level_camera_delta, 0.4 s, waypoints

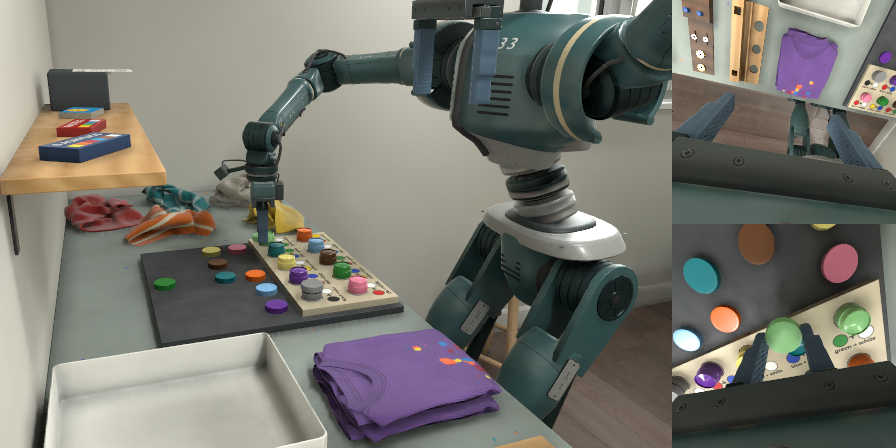R -149 408 1238, 0 100 0, -17 0 99, 40. L 128 51 694, 0 100 0, -36 0 93, 110. Base. Camera 1213, 1 30 96, 100 -2 0

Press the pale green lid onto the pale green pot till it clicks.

R500503582500500499489 L500501500 B500500500
